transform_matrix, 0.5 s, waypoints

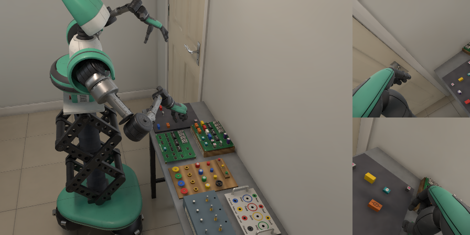R 461 -98 49, 5 3 -100, 100 1 5, 12, tips 15 28 124, 15 66 126, 7 43 74, -10 40 66, -21 39 60. L 399 201 390, 0 0 -100, -100 0 0, 96, tips 15 12 123, 21 -106 124, 4 -106 125, -13 -107 122, -28 -104 102. Base. Camera 30 -1479 1119, 23 77 -59, 96 -27 2
right matrix: -0.009 0.999 0.051 0.461 1.000 0.008 0.028 -0.098 0.027 0.051 -0.998 0.049; gripper: 0.012; thumb: 0.015 0.028 0.124; index: 0.015 0.066 0.126; middle: 0.007 0.043 0.074; ring: -0.010 0.040 0.066; little: -0.021 0.039 0.060
left matrix: 0.001 -1.000 -0.001 0.399 -1.000 -0.001 0.001 0.201 -0.001 0.001 -1.000 0.390; gripper: 0.096; thumb: 0.015 0.012 0.123; index: 0.021 -0.106 0.124; middle: 0.004 -0.106 0.125; ring: -0.013 -0.107 0.122; little: -0.028 -0.104 0.102
base: 0.000 0.000 0.000

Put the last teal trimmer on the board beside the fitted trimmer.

right matrix: -0.001 0.998 0.059 0.507 1.000 0.001 0.009 -0.024 0.009 0.059 -0.998 0.036; thumb: 0.015 0.027 0.125; ring: -0.010 0.040 0.065; little: -0.021 0.040 0.059
left matrix: 0.000 -1.000 -0.001 0.400 -1.000 0.000 0.000 0.201 0.000 0.001 -1.000 0.390
